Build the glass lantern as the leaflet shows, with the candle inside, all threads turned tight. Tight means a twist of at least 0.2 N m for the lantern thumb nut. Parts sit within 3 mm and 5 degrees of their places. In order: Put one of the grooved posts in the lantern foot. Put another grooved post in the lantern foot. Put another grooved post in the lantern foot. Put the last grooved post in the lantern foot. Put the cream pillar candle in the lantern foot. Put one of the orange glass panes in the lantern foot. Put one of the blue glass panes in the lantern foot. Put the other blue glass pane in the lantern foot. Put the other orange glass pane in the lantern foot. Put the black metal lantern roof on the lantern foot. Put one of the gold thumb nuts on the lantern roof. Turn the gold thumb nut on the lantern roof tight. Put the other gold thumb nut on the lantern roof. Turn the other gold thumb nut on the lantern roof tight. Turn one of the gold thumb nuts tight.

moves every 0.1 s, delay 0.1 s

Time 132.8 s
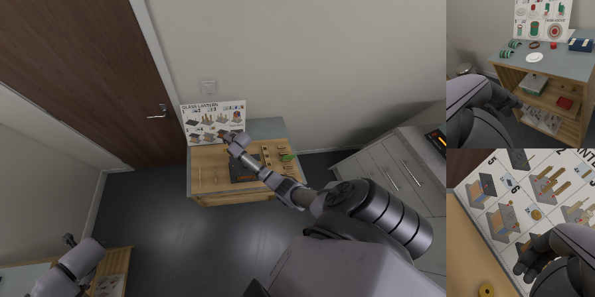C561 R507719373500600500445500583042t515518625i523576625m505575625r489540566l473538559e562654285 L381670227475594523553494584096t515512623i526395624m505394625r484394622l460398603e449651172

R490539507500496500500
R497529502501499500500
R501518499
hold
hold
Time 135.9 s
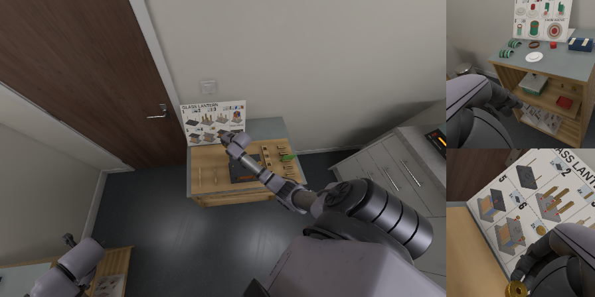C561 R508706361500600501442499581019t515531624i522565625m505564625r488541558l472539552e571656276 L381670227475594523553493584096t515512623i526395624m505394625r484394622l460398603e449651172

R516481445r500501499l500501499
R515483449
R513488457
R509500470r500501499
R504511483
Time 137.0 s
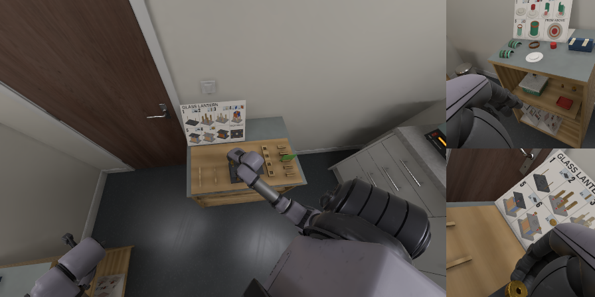C561 R516702335500600500441500581019t515531624i522565625m505564625r488543556l472540551e582656253 L381670227475594523553493584096t515512623i526395624m505394625r484394622l460398603e449651172

R501500496499500501500
R501500494
R502500494
R502500495499500501500
R501500497
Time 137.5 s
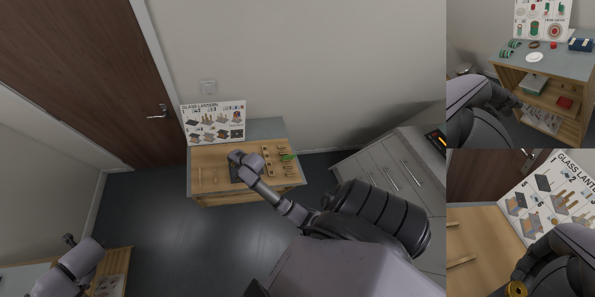C561 R517702332499600499441500581019t515531624i522565625m505564625r488543556l472540551e584656251 L381670227475594523553493584096t515512623i526395624m505394625r484394622l460398603e449651172

hold
R500502500
R500504500
R500505500
R500505500
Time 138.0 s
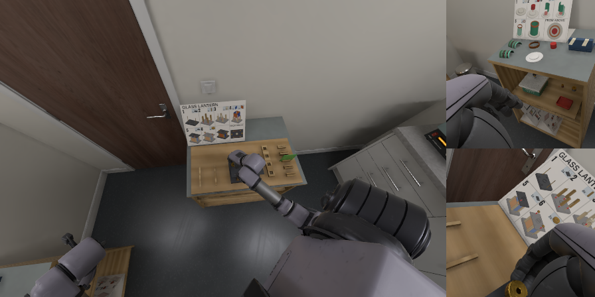C561 R517704332498600498441500581019t515531624i522565625m505564625r488543556l472540551e584656251 L381670227475594523553493584096t515512623i526395624m505394625r484394622l460398603e449651172

R500505500
R500505500
R500505500
R500505500
R500505500
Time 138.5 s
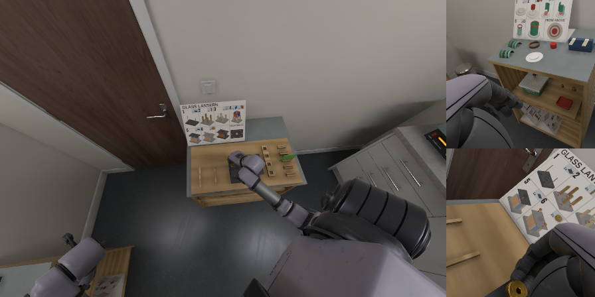C561 R517707332498600498441501581019t515531624i522565625m505564625r488543556l472540551e583656251 L381670227475594523553493584096t515512623i526395624m505394625r484394622l460398603e449651172

R500505500
hold
R500499500
hold
hold
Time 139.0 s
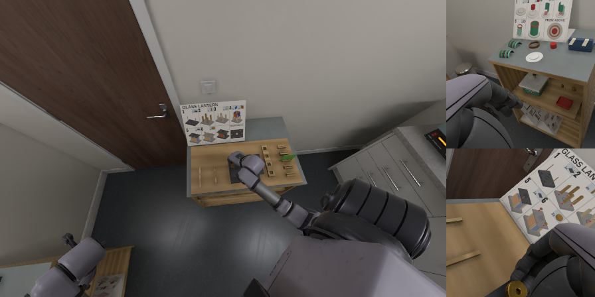C561 R517707332498600498441500581021t515529625i522565625m505564625r488543556l472540551e583656251 L381670227475594523553493584096t515512623i526395624m505394625r484394622l460398603e449651172

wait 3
Rt501506499i500497499m500498499
Rt500499500i500499500m500499500
Ri500501500m500501500
Ri500501500
Rt500500499i500502500m500501500
Rt500499500m500502500
Rt500495500i500505500m500506500
Rt500491500i501508500m500509500r500498505l500499504
Rt500491500i501508500m500509500r500499505
Rr500499505l500499504
Rr500499506l500499504
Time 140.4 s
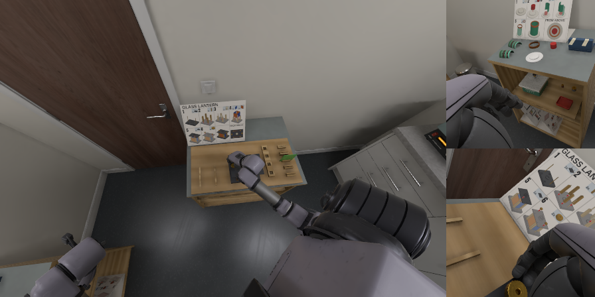C561 R517707332498600498441500581040t515520624i523574625m505574625r488541560l473539555e583656251 L381670227475594523553493584096t515512623i526395624m505394625r484394622l460398603e449651172

Rl500499504
R499501501501500500500r500499504l500499503
R497503505502500499500
R495503507501500498500
R495501507
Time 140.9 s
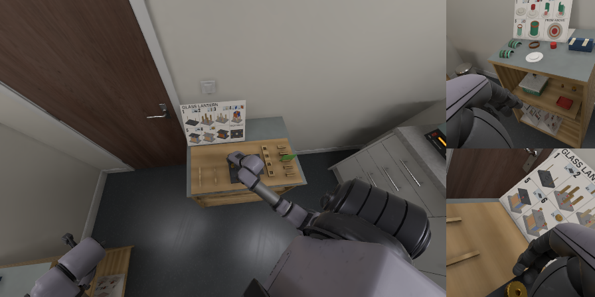C561 R516708334499600500441500581043t515518624i523576625m505576625r489540566l473538559e581657252 L382670227475594523553493584096t515512623i526395624m505394625r484394622l460398603e449651172

R492500504
R485500502t500501500
R480500504
R482499510t501507500
R490499517t501510500
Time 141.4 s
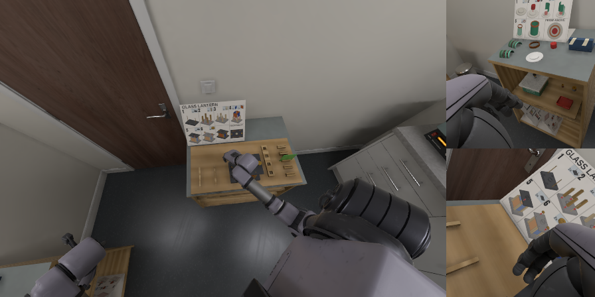C562 R509708336500600499441501581050t515511625i523576625m505575625r489540566l473538559e573658254 L381670227475594523553494584096t515512623i526395624m505394625r484394622l460398603e449651172

R500499521t500512499
R511499518501499500500t497510499
R519501510t496505499
R520501499
R516501490t498498500
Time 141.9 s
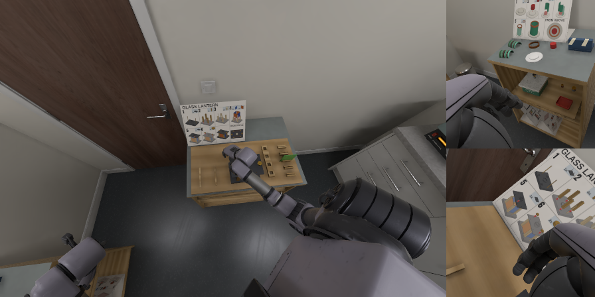C561 R513708343500600500441500581036t515525624i523576625m505575625r489540566l473538559e579657260 L382670227475594523553493584096t515512623i526395624m505394625r484394622l460398603e449651172

R509501484t499495501
R499501481t500493501
R490501483t502491501
R481501488t506493501
R477500498t508498501
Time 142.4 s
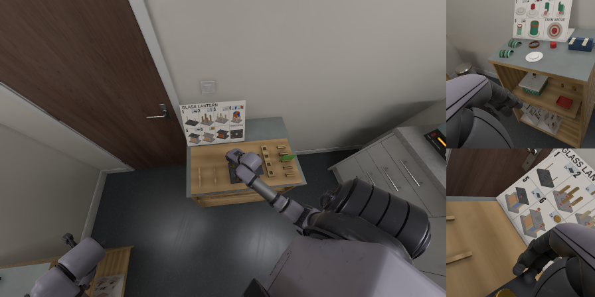C561 R514708336501600500440500580045t509515624i523576625m505575625r489540566l473538559e578657252 L382670227475594523553493584096t515512623i526395624m505394625r484394622l460398603e449651172

R480499509t508504501
R490499517t506508500
R500499520t503512499
R509499518t499512499
R517500512t494510499
